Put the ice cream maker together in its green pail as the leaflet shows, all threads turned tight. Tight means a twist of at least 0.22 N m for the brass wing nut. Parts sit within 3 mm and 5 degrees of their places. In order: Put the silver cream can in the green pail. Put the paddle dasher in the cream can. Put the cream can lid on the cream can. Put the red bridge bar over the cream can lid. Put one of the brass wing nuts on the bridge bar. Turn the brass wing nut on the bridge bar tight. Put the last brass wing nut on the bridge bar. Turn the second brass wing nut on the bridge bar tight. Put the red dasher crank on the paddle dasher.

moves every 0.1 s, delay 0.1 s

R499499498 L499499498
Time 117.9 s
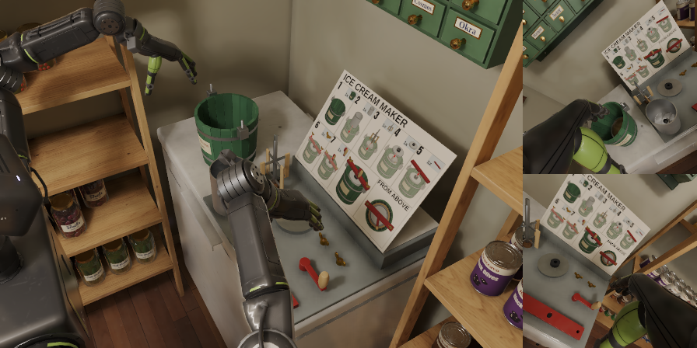C544 R514686404500600499588500547096t515488623i521606624m504606625r487607622l472604602e504658319 L446656495500600499411499454096t515512623i521394624m504394625r487393622l472396602e353633474

B501501495
B502502483
B504503468
L501499499 B507505453
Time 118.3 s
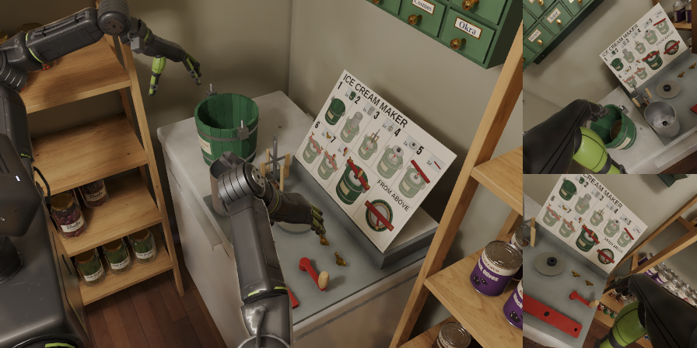C544 R515686401500600499590500544096t515488623i521606624m504606625r487607622l472604602e504657318 L450656494500600499410500457096t515512623i521394624m504394625r487393622l472396602e356633475

B509507441
B510507434
B510507431
B510507432
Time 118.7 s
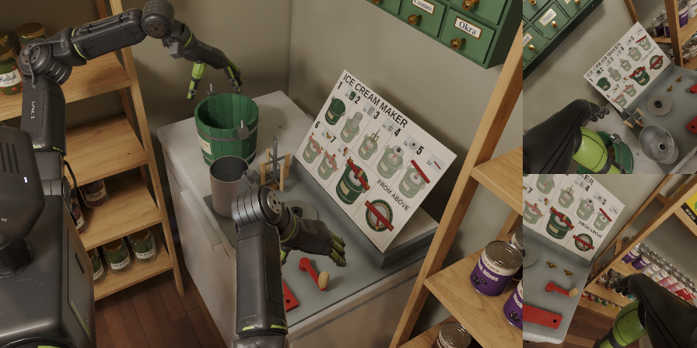C544 R524686383500600499596501527096t515488623i521606624m504606625r487607622l472604602e498658304 L477656486499600499404499473096t515512623i521394624m504394625r487393622l472396602e378633483

B509507437
B508506447
B506505460
B503503476
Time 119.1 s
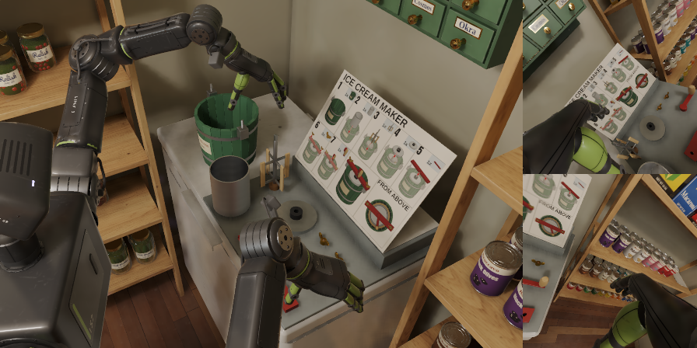C544 R529686363500600499600501510096t515488623i521606624m504606625r487607622l472604602e489658289 L501656473499600500400499491096t515512623i521394624m504394625r487393622l472396602e405633488

hold
R498498499
hold
hold
